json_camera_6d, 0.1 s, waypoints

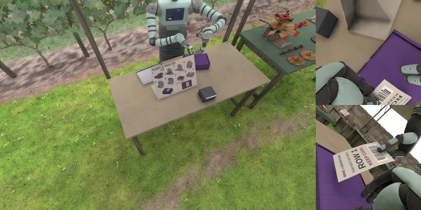R 345 -528 1567, 31 70 65, 67 32 -67, 16, tips 13 25 105, 18 53 105, 3 54 105. L 421 -544 1489, 2 -6 100, -3 -100 -6, 0, tips 12 -34 104, 17 -42 105, 3 -42 105. Base. Camera 1964, -3 -53 -85
{"right": {"position": [0.345, -0.528, 1.567], "rotation": [0.674, -0.640, 0.369, 0.672, 0.322, -0.667], "gripper": 0.016, "thumb": [0.013, 0.025, 0.105], "index": [0.018, 0.053, 0.105], "middle": [0.003, 0.054, 0.105]}, "left": {"position": [0.421, -0.544, 1.489], "rotation": [-1.000, 0.024, 0.019, -0.025, -0.998, -0.057], "gripper": 0.000, "thumb": [0.012, -0.034, 0.104], "index": [0.017, -0.042, 0.105], "middle": [0.003, -0.042, 0.105]}, "base": [0.000, 0.000, 0.000]}

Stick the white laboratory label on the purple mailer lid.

{"right": {"position": [0.345, -0.528, 1.567], "rotation": [0.674, -0.640, 0.370, 0.672, 0.322, -0.667], "gripper": 0.016, "thumb": [0.013, 0.025, 0.105], "index": [0.018, 0.054, 0.105], "middle": [0.004, 0.054, 0.105]}, "left": {"position": [0.421, -0.538, 1.498], "rotation": [-0.999, 0.033, 0.017, -0.034, -0.998, -0.056], "gripper": 0.000, "thumb": [0.012, -0.049, 0.097], "index": [0.016, -0.035, 0.103], "middle": [0.004, -0.038, 0.104]}, "base": [0.001, 0.001, 0.000]}
